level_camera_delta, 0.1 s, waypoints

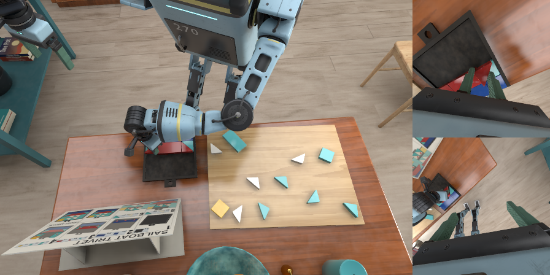R -451 510 516, 0 100 0, -91 0 41, 110. L -230 861 392, 1 100 -1, -76 1 65, 30. Camera 918, -2 89 45, 100 2 0

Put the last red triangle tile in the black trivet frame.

R500500500 L499508501500500500496
